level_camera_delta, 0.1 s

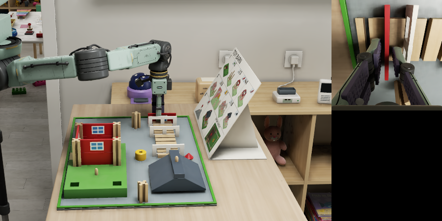R -13 772 1893, 0 100 0, 9 0 -100, 17. Base. Camera 815, 1 37 93, 100 -2 0

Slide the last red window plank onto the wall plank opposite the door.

R500500500500500500483 B500500500
